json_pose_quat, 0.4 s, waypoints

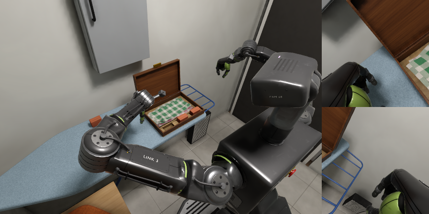R 487 -359 1046, 0 0 -100, 100 1 0, 10, tips 15 29 124, 16 64 125, 7 44 74, -10 40 66, -21 39 59. L 515 200 984, 1 1 -100, -100 -2 -1, 29, tips 15 -16 124, 15 -77 125, 6 -44 74, -10 -41 66, -22 -39 59. Base. Camera -69 456 1626, 61 -41 -67, -57 -82 -1
{"right": {"position": [0.487, -0.359, 1.046], "rotation": [0.003, -0.702, -0.712, 0.000], "gripper": 0.010, "thumb": [0.015, 0.029, 0.124], "index": [0.016, 0.064, 0.125], "middle": [0.007, 0.044, 0.074], "ring": [-0.010, 0.040, 0.066], "little": [-0.021, 0.039, 0.059]}, "left": {"position": [0.515, 0.200, 0.984], "rotation": [0.006, -0.715, 0.699, 0.001], "gripper": 0.029, "thumb": [0.015, -0.016, 0.124], "index": [0.015, -0.077, 0.125], "middle": [0.006, -0.044, 0.074], "ring": [-0.010, -0.041, 0.066], "little": [-0.022, -0.039, 0.059]}, "base": [0.000, 0.000, 0.000]}

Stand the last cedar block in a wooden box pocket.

{"right": {"thumb": [0.015, 0.029, 0.125], "index": [0.015, 0.064, 0.125], "ring": [-0.010, 0.040, 0.067]}, "left": {"position": [0.581, 0.324, 0.979], "rotation": [0.006, -0.719, 0.695, 0.002], "thumb": [0.015, -0.016, 0.125], "index": [0.016, -0.076, 0.125], "ring": [-0.010, -0.041, 0.065], "little": [-0.021, -0.039, 0.059]}}
